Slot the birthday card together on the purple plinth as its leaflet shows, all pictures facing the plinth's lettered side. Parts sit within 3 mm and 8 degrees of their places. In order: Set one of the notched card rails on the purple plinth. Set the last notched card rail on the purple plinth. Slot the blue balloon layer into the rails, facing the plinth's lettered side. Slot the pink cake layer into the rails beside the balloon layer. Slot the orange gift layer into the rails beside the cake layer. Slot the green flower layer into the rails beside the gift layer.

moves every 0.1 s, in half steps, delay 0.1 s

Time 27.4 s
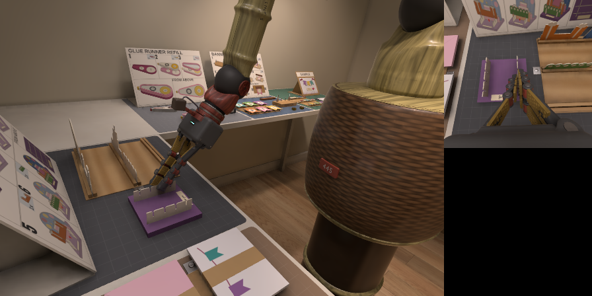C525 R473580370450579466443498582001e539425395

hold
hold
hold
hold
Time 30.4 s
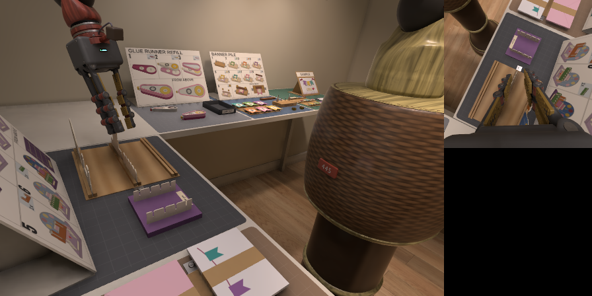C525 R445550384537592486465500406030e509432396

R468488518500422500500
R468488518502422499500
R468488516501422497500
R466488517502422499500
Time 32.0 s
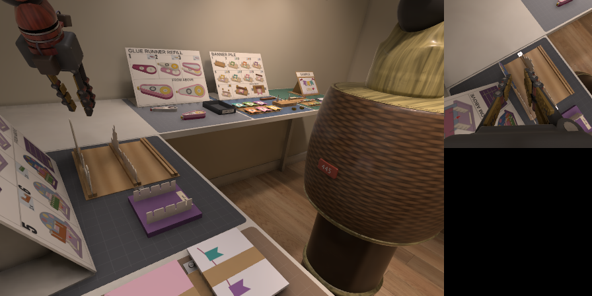C525 R414547399487583554597499525030e512432380

R473530513526442515500
R485550506521462513500
R496566502513480510500
R502570499507494506500
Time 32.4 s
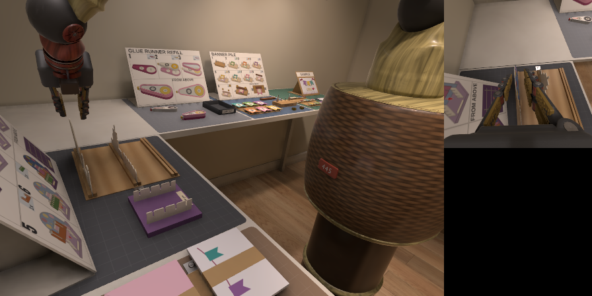C525 R408557402461572557582499557030e512435379

R504558500
R504532500
hold
hold
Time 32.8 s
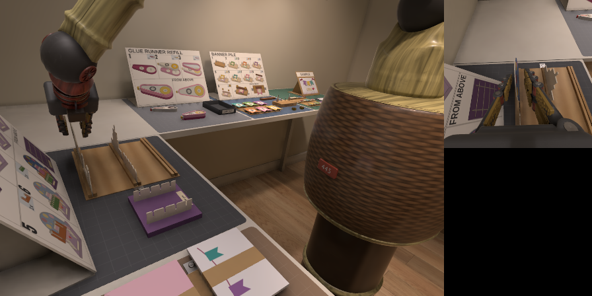C525 R408565402459571558582499558030e510441378

hold
hold
hold
hold
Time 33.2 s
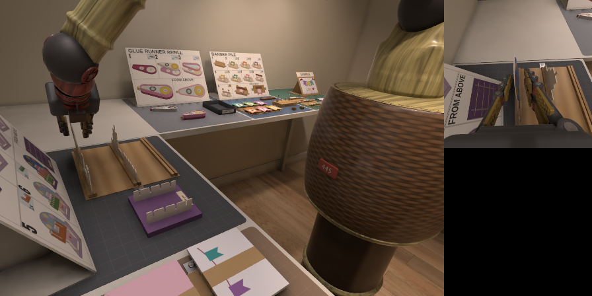C525 R409565402459571558582500558030e510441378

R504498500
hold
hold
hold
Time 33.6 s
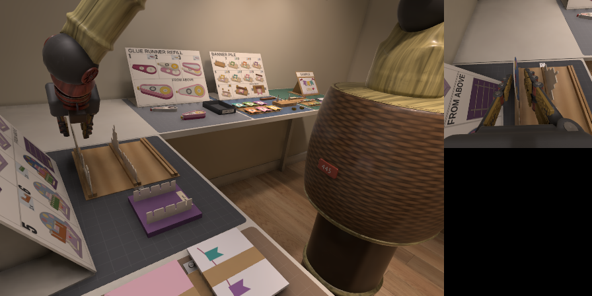C525 R409565402459571558582500558030e510441378

R500512504500500500484
R499528507
R499536507501500497500
R499526503
R503512501
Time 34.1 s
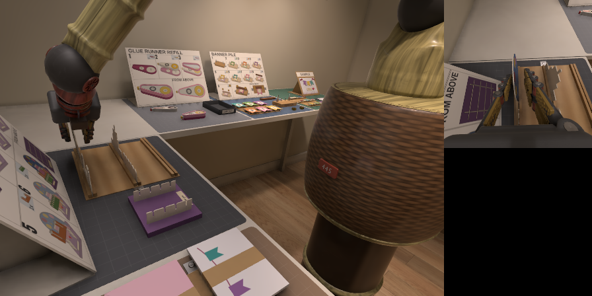C525 R408571403460571558582498558027e508447378

R504502500
hold
R504496500500500500486
hold
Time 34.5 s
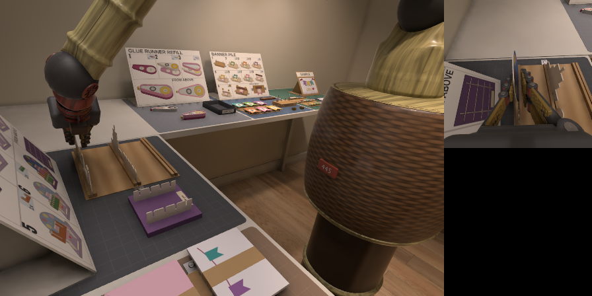C525 R408572403460571558582498558011e508447378

hold
hold
hold
R503496501
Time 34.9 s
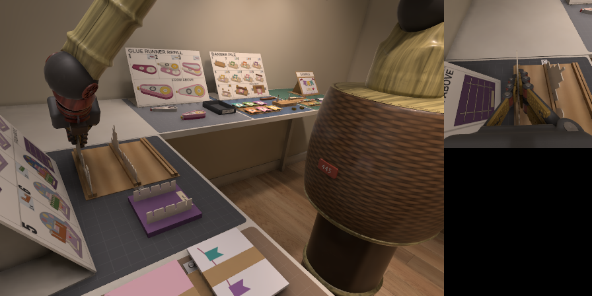C525 R408572402460571558582499558001e508447378

Re490506498
hold
hold
hold
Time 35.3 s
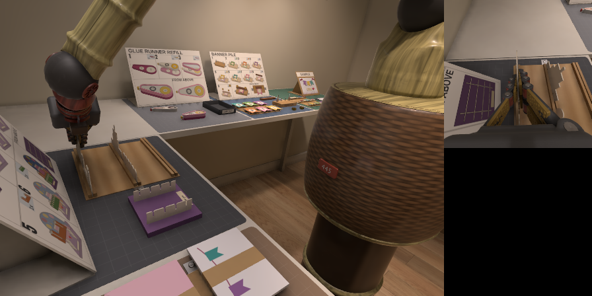C525 R408572403460571558582499558001e508447378

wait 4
R505476502
R506456500
R517444493500498500500
R531448481
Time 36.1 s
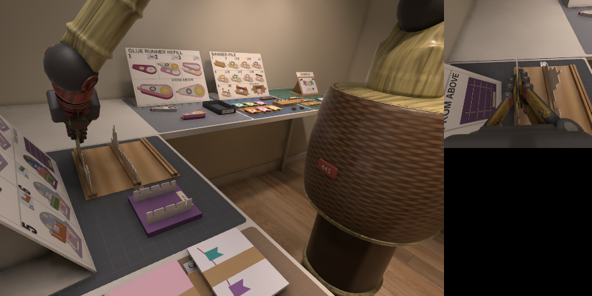C525 R409566402460571558581499558001e509441378

R552454463
R570458449
R583466439500502500500
R590470434
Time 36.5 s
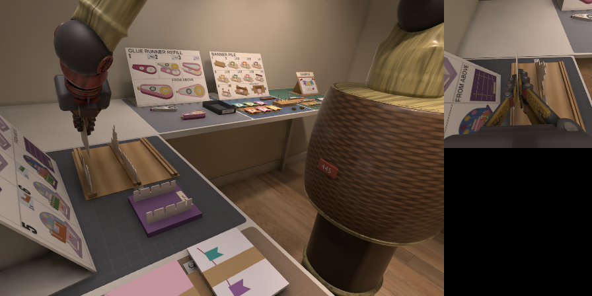C525 R421558393459571557581500559001e517429373

R592476435
R592480435
R591486434
R591488432
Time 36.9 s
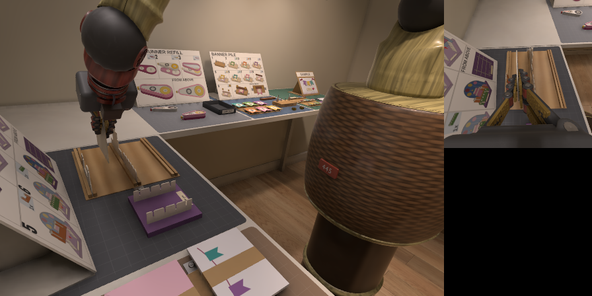C525 R439554380459571557581500558001e526420364

R591492432500502500500
R590496430
R590502430
R585504430
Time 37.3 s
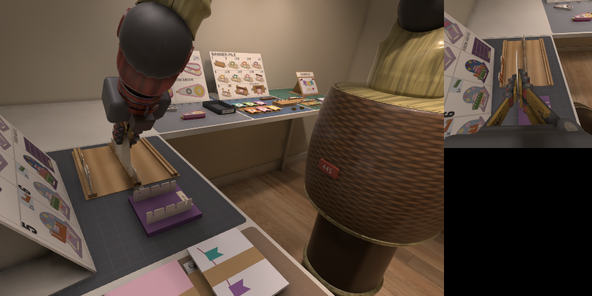C525 R457554365459570558581500558001e535416354

R577512431
R564520436
R540528451
R518530466
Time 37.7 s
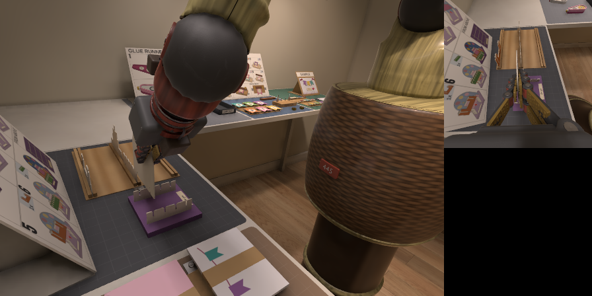C525 R470557352459570558582500558001e540418345

R504520483
hold
hold
hold
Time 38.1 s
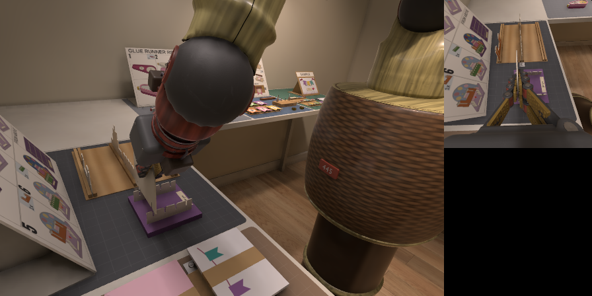C525 R470560350460571558582500558001e540420343

hold
hold
hold
R499498503
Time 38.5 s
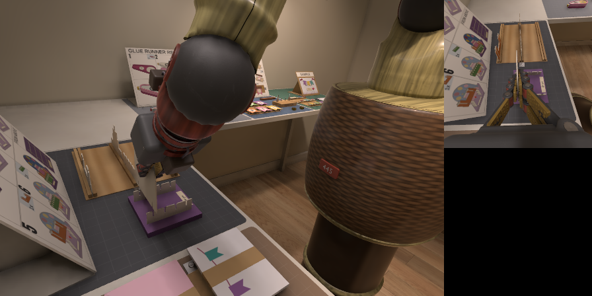C525 R470560350459571558582500558001e540420343

hold
R500498504
hold
hold
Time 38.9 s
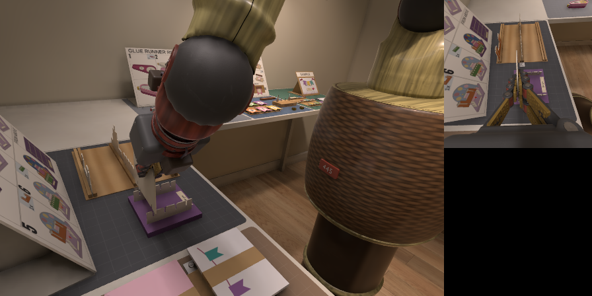C525 R470560350459571558582500558001e540420343

hold
R502502506
R501506508
R501510508
R500512506
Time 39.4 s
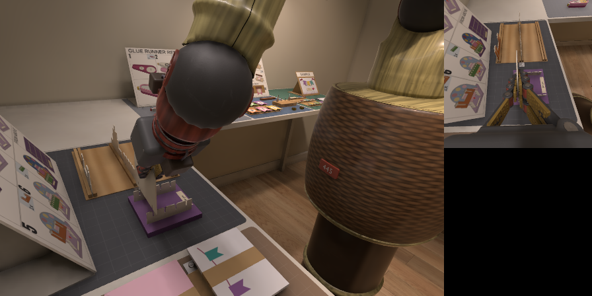C525 R470562351460571558582500558001e539421343

R502514504
R502514504
R503512501
R502512504
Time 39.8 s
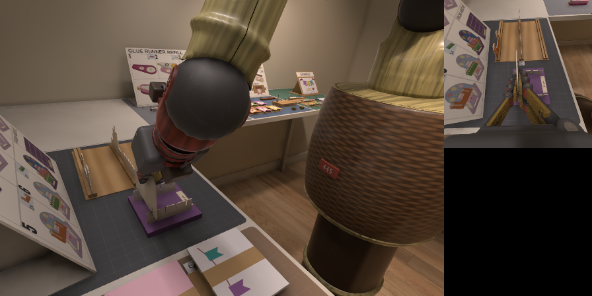C525 R470565351460571558582499558001e538424342

R501512502
R502514504
R501512502
R502512504
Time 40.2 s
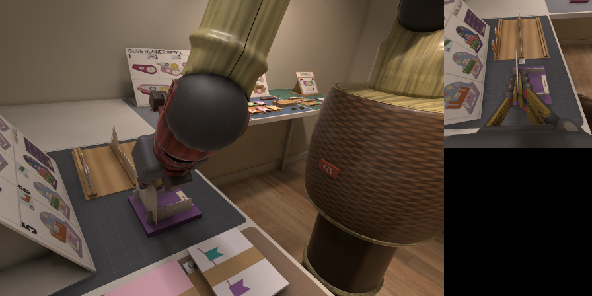C525 R470569351460571558582500558001e537427342

R501508502
R502506504
Re486510486
hold
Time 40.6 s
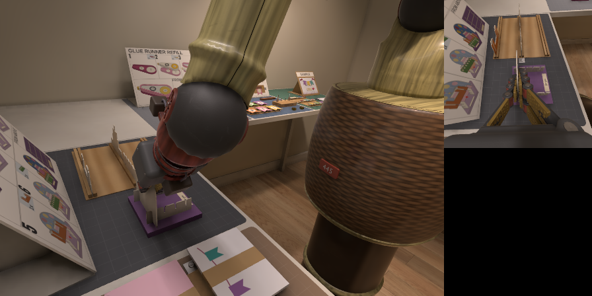C525 R470570351459571558582500558001e536427341

hold
hold
R502500504
R502498504500500500510
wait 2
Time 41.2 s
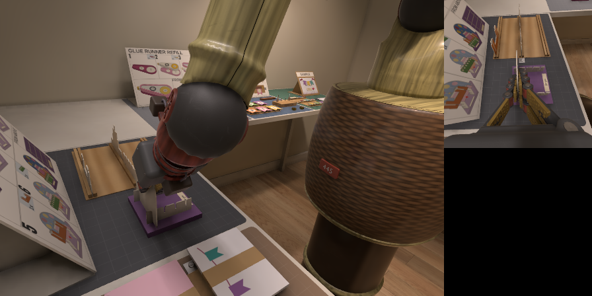C525 R470570351460571558582499558001e536427341

R502496504
hold
hold
hold
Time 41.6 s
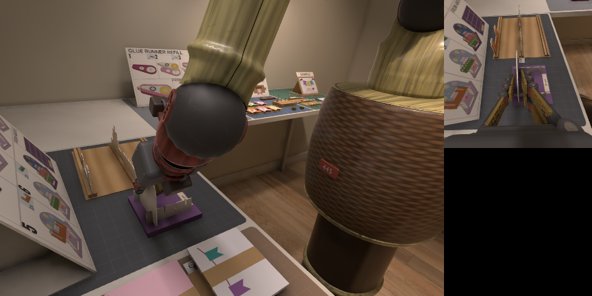C525 R470570351460571558582499558016e536427341

hold
R501478502
R501456502500500500514
R503430501
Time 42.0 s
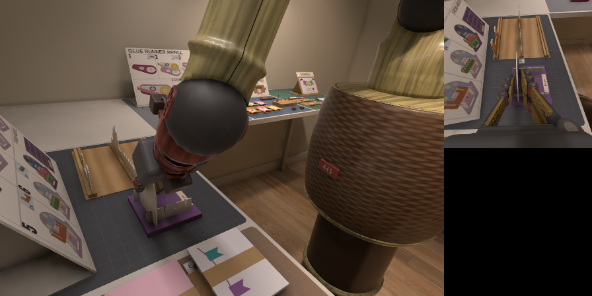C525 R469566351460571558582499558016e537424342

R504418505
R502402504
R498400505
R491424519
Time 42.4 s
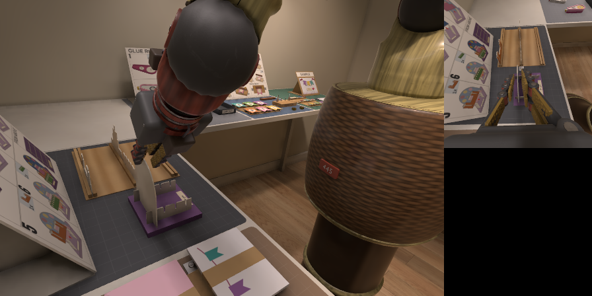C525 R470548351459571558581500558024e543411347

R481456536
R465482562
R451492579
R444498593
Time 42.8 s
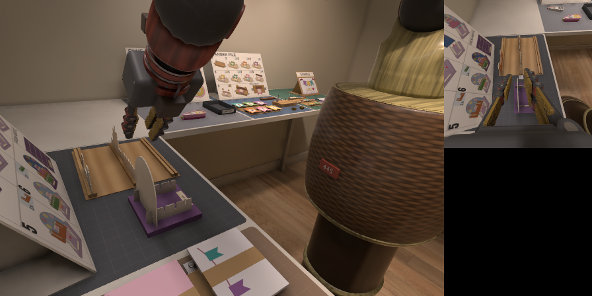C525 R463543362460571558582499558030e541407355

R443502597
R443506597
R443510597501498502500
R442514596
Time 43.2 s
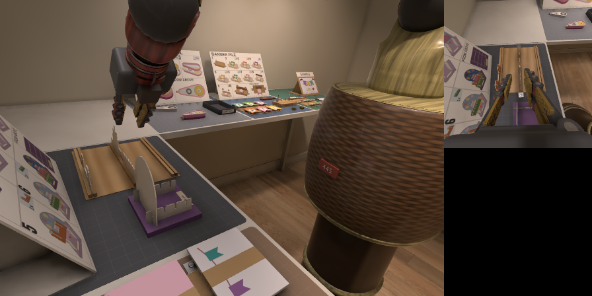C525 R451545381460571558582499558030e534409365

R442516596499500503500
R443520597499500503500
R443524597
R444528595
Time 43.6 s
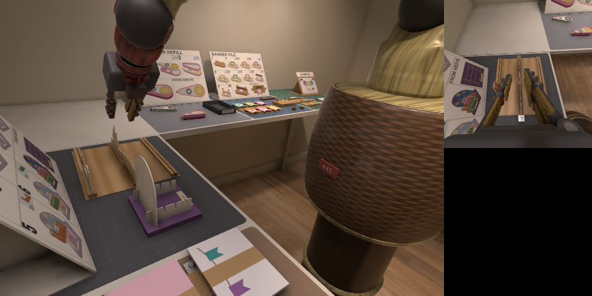C525 R440549400459571558582500558030e526414376

R448534589
R455540575
R465544560
R480550534
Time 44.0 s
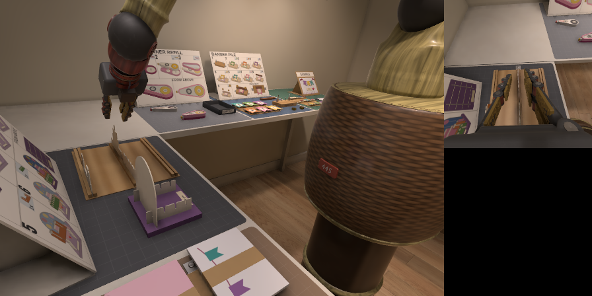C525 R430557415459571558582500558030e519422385

R493556514
R502556499
R503546497
R502526499
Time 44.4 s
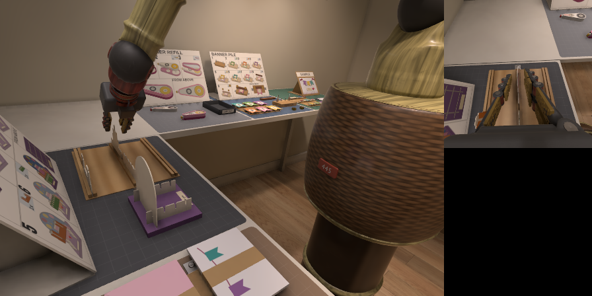C525 R428568417459571558582500558030e515431386

hold
R504498500
hold
hold
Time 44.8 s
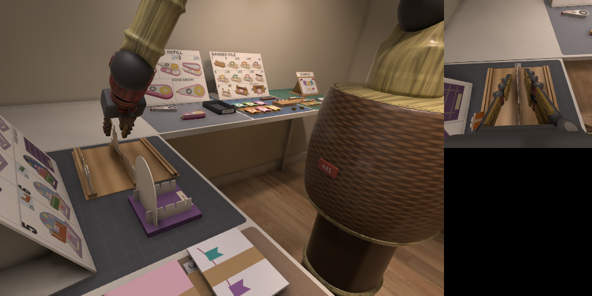C525 R429570417459571557582500558030e514432386

hold
R502496499
R503496497
hold
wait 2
